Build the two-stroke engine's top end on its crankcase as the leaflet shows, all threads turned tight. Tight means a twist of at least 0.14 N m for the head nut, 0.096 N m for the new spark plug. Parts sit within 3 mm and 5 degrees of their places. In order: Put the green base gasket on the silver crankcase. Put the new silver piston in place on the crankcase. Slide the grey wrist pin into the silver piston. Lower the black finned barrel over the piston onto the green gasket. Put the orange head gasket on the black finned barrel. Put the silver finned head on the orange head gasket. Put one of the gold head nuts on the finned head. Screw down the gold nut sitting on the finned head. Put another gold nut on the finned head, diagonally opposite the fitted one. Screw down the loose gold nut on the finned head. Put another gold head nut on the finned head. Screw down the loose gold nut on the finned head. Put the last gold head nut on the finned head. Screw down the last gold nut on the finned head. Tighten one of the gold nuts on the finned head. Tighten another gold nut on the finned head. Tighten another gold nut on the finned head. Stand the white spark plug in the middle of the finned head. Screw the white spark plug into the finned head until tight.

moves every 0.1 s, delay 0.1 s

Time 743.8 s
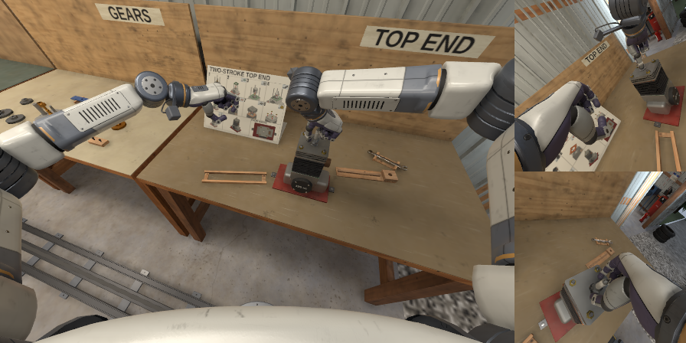C551 R547598365492598516590500543020t515523624i516571626m507544573r490540565l478539559e598534306 L478586377545587522423550461010t518471606i518435608m506456574r490460566l479461559e385561296 E500550

R502500501500444500500l501500501
R501500501500444500500e544506466
R500500502500445501500
R500499502500448501500e529506472
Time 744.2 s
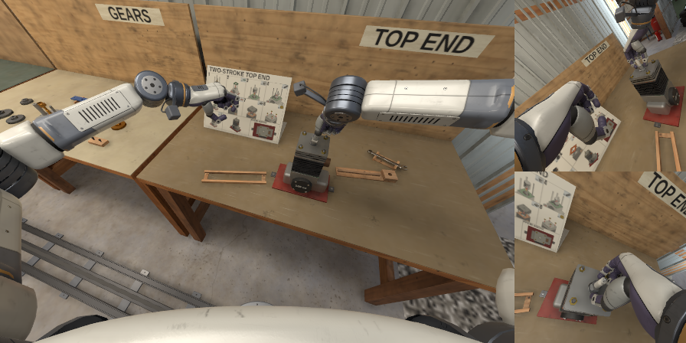C551 R546598365484599505533500594019t515523624i516570626m507543574r490540566l479539559e615536293 L478586377545587522423550461010t518471606i518435608m506456574r490460566l479461559e385561296 E500550

R501500502500453501500
R500499502500457501500e513504486
R500500502500460501500m499500501
R500499503501462501500
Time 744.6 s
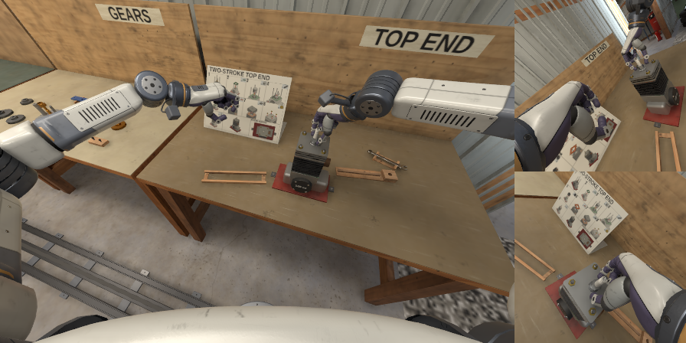C551 R546598365484599494471501596019t515523624i516570626m506543574r490540566l479539560e621538287 L478586377545587522423550461010t518471606i518435608m506456574r490460566l479461559e385561296 E500550

R500500503501463501500
R499500502501463500500e496528510
R498500501500460500500i499500500e490538517
R499501501500454500500e481538523 Le500500500
